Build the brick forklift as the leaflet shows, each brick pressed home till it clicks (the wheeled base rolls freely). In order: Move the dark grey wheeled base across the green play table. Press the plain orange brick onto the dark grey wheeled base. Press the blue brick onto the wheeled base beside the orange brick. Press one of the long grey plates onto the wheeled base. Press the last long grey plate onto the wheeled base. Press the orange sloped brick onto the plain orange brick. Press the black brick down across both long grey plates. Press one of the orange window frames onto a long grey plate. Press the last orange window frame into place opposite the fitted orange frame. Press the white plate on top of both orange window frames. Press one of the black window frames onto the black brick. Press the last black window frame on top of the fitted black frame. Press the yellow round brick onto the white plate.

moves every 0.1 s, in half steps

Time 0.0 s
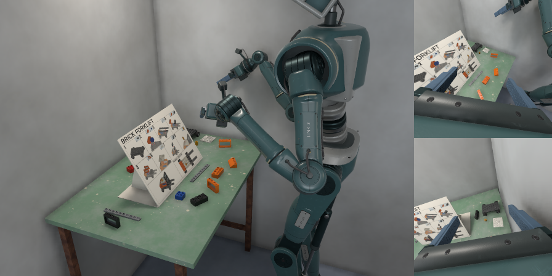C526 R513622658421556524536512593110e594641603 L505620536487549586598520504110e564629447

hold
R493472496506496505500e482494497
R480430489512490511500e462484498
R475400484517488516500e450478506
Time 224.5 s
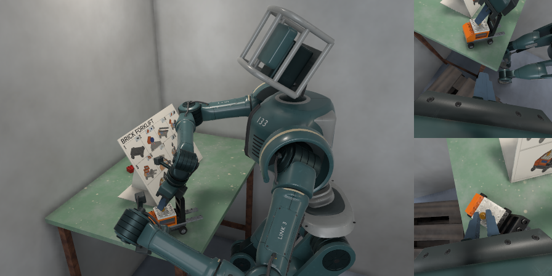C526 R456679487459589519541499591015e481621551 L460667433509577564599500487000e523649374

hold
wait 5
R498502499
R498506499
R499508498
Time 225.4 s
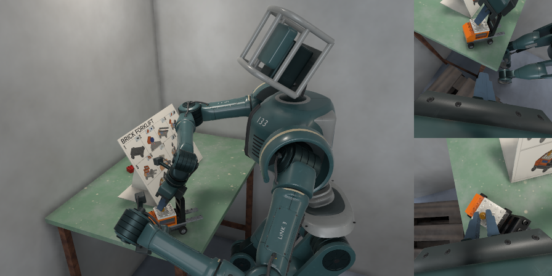C526 R456680487459589519541499591015e481622550 L460667433509577564599500487000e523649374

R500506500
R500504500
R500504500
R500504500
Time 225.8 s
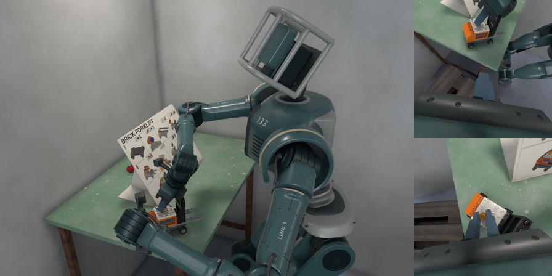C526 R456681487459589519541499591015e481622550 L460667433509577564599500487000e523649374

hold
R501504502
R500506500
hold
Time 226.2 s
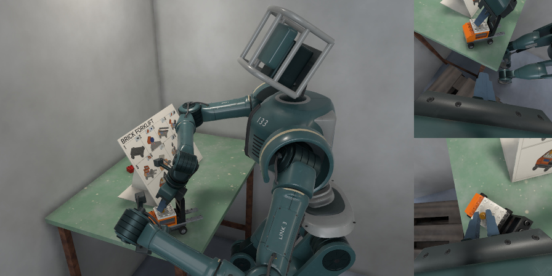C526 R456681487458589519541499591015e481622550 L460667433509577564599500487000e523649374

hold
R502508499
R502510499
R502514499499498496500
R504518499
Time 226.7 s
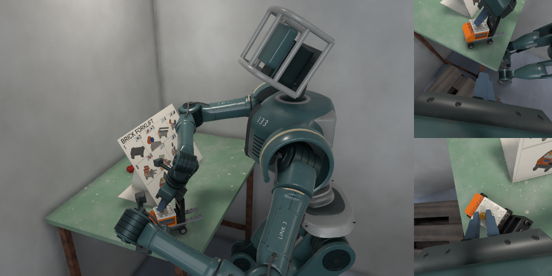C526 R456681487458589519540499592015e481622550 L460667433509577564599500487000e523649374

R504522499
R504522499499500496500
R504520499
hold
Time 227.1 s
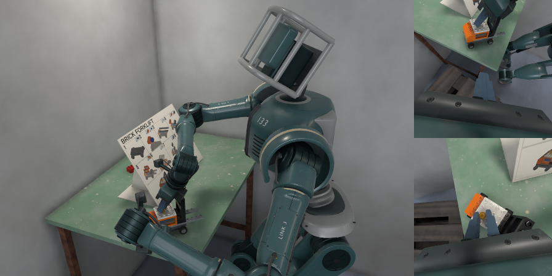C526 R456681487458589519541499591015e481623550 L460667433509577564599500487000e523649374

hold
hold
R502514499
R502508499499500498500
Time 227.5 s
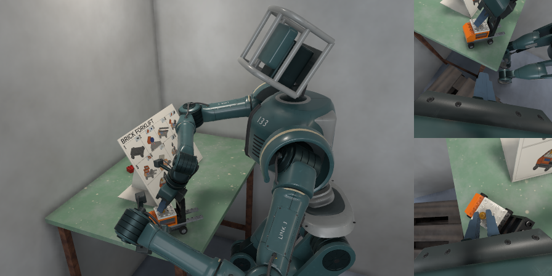C526 R456681487459589519541499591015e481623550 L460667433509577564599500487000e523649374

R499504498
R499500498500500500500
hold
R500500500500500500510
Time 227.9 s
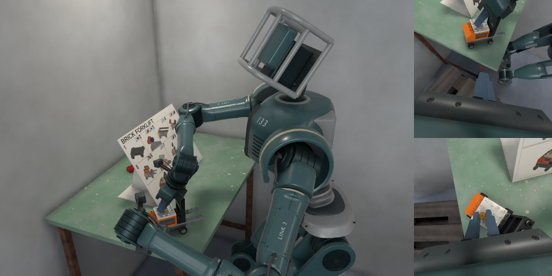C526 R456681487458589520541499591015e481623550 L460667433509577564599500487000e523649374

hold
hold
hold
hold
hold
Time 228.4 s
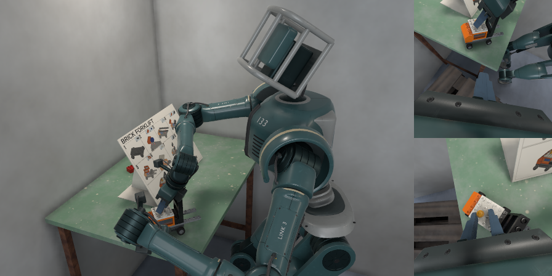C526 R456681487459589520541499591025e481623550 L460667433509577564599500487000e523649374

R500480500
R500462500497500497500
R498466499492500486500
R498484501488500474500
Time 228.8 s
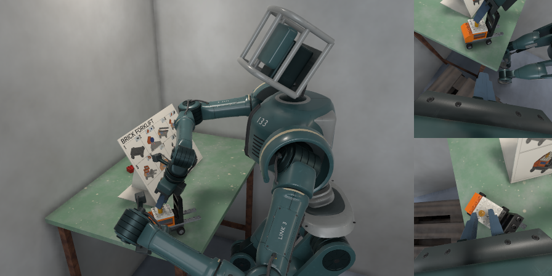C526 R456676487462591517541500591025e481620552 L460667433509577564599500487000e523649374

R498498499487500468500
R499502498487500468500
R499502498487500470500
R499502498488500474500
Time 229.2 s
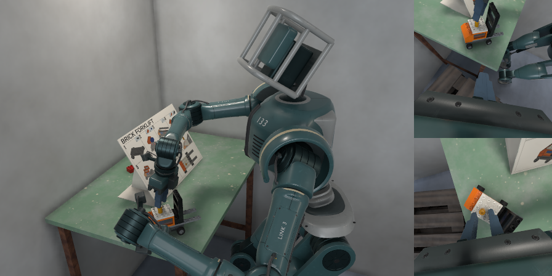C526 R456676486484598508541499591025e481623555 L460667433509577564599500487000e523649374

R499502498490500480500
R499502498491500484475
R500502500494500487500
R500502500495500491500
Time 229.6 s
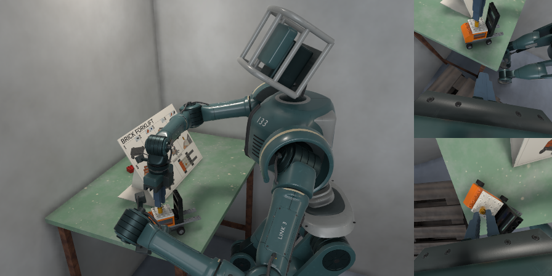C526 R455676486496600502541500591010e481625556 L460667433509577564599500487000e523649374

hold
hold
hold
R500506500
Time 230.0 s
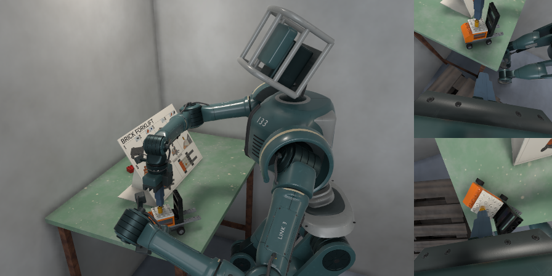C526 R456676486498600500541500591000e481625556 L460667433509577564599500487000e523649374

R500510500
R500512500
R500512500
R500514500
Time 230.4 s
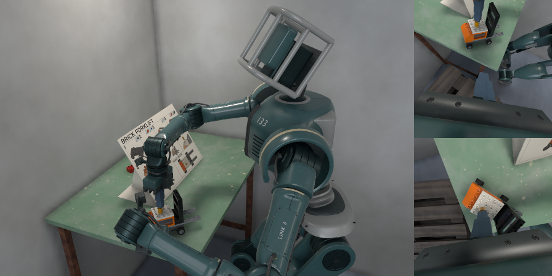C526 R456678486498600500541500591000e482626556 L460667433509577564599500487000e523649374

R500514500
R500516500
R501516502
R501520502501500498500
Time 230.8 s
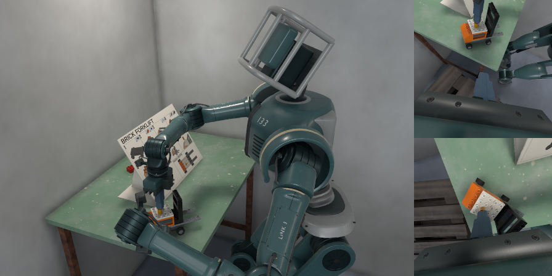C526 R455679486497600500541501591000e482626556 L460667433509577564599500487000e523649374

R501524502
R501528504
R503532503
hold
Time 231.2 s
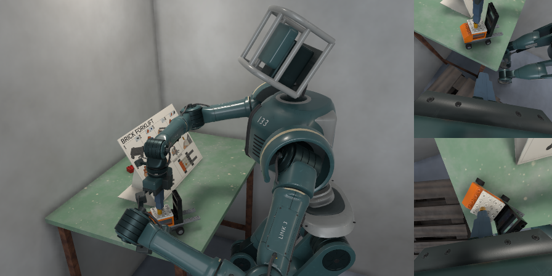C526 R455679485497600500541501591000e482627556 L460667433509577564599500487000e523649374

hold
hold
hold
R501522504501500498500
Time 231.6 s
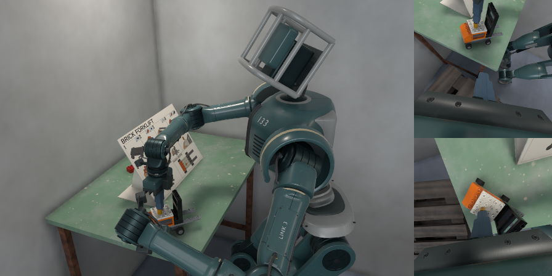C526 R455679485497600500541501591000e482627556 L460667433509577564599500487000e523649374

R501512502
R500506500500500500500
R500500500
R500498500
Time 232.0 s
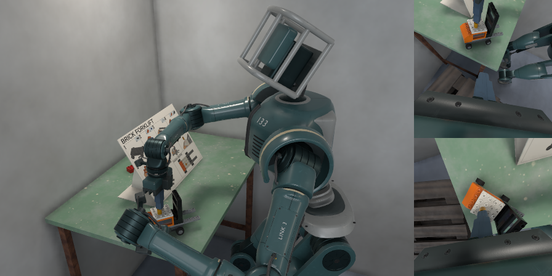C526 R455679485497600500541501591000e482626556 L460667433509577564599500487000e523649374

hold
R501490502
R503484503501500498500
R503482503
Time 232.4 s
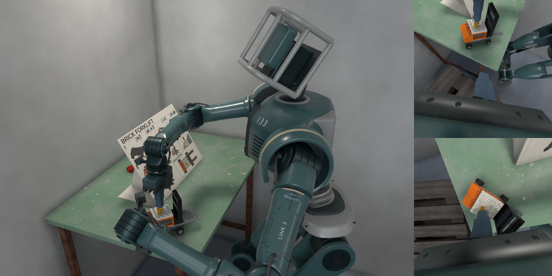C526 R455677486498600500541501591000e481625556 L460667433509577564599500487000e523649374

R502488499502500499532
R500494500
hold
hold
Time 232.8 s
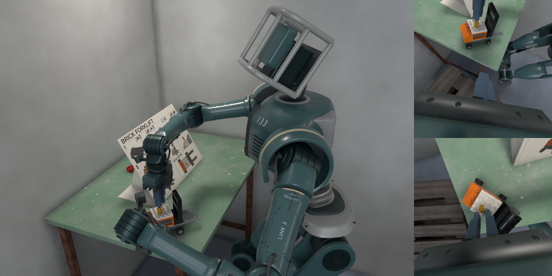C526 R455676486498600501541500591017e481624556 L460667433509577564599500487000e523649374

hold
hold
hold
hold
R500474500 L500500500500500500540
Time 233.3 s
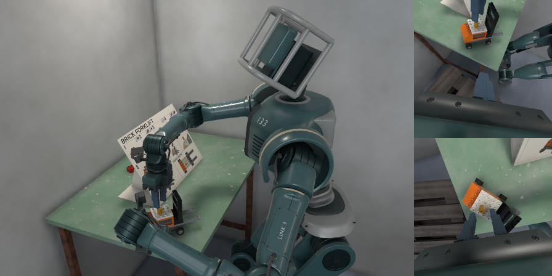C526 R455676486498600501541500591032e481624556 L460667433509577564599500487000e523649374

R500446500 L500500500500500500540
R500418500 L500500500501500502540
R502406499500500500540 L500500500500500500540
R500406500500500500540e497442497 L500500500500500500540
